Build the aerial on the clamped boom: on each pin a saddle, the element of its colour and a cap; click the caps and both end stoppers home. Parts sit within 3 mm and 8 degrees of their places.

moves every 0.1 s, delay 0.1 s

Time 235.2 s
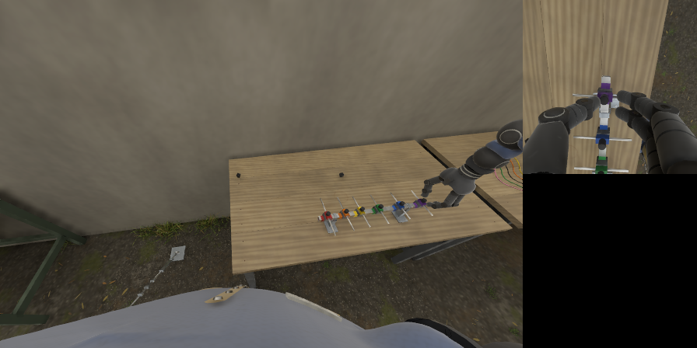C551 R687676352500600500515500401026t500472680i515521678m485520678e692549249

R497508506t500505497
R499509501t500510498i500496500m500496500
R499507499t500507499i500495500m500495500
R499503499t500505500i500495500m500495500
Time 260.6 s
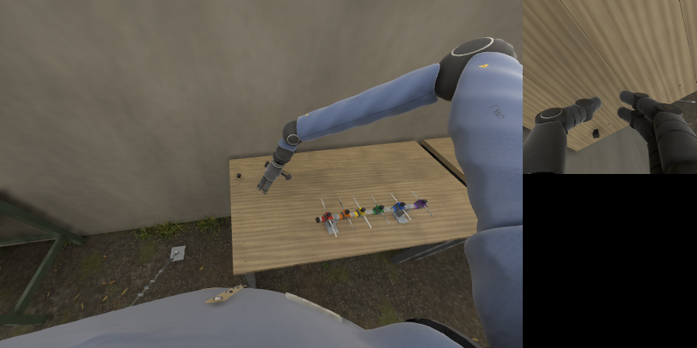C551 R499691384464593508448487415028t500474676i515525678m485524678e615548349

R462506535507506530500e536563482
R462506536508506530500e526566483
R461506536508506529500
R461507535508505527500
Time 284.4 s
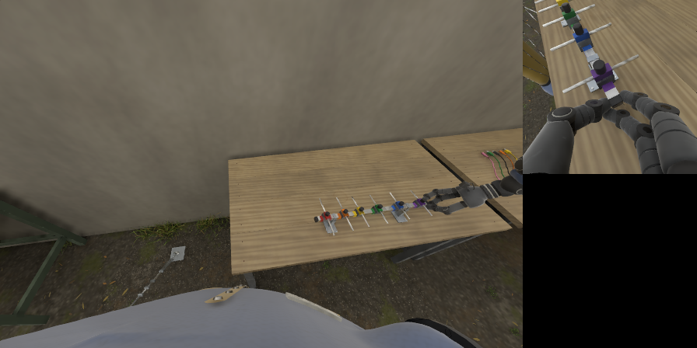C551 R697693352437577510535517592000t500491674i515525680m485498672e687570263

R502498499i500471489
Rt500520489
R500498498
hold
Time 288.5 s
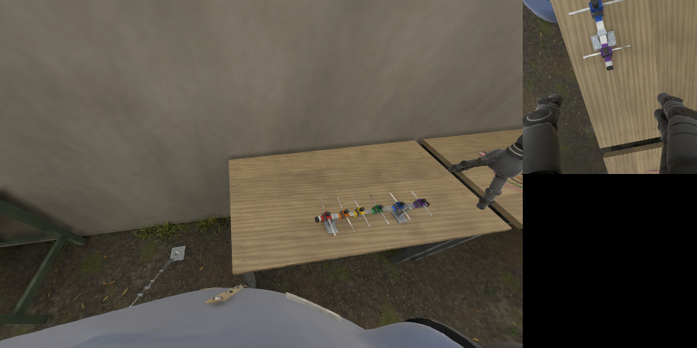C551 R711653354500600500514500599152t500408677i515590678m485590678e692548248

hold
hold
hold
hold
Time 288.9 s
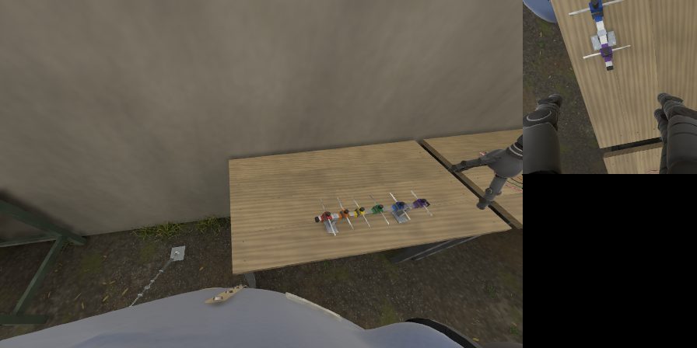C551 R711653354500600500514500599152t500408677i515590678m485590678e692548248

done
